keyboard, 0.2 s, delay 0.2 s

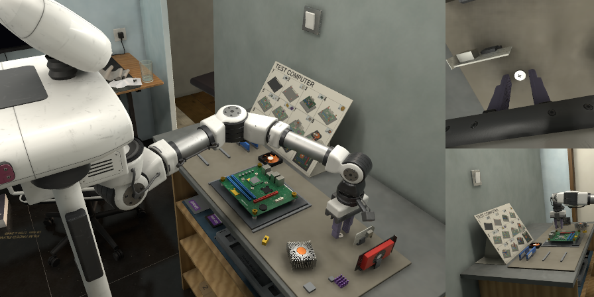R 334 799 786, 0 100 1, -85 0 -52, 30. Base. Camera 827, 0 55 84, 100 0 0

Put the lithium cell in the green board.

> r1 x6
